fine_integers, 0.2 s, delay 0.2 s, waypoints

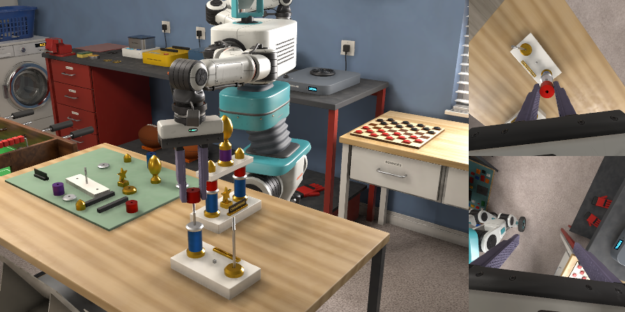R 139 -509 1091, 0 0 -100, 0 -100 0, 128. L -150 750 1035, 0 1 -100, 72 69 1, 32. Base. Camera -684 1619 1506, 42 -84 -35, -90 -44 -1
13884,-50934,109132,-31386,-1,8,12800,-14956,75021,103496,-12300,-28859,-126,3176,0,0,0

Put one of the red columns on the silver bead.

13804,-50627,109301,-31416,-1,1,12800,-14947,75144,98443,-12367,-28859,-41,26,0,-7,-10
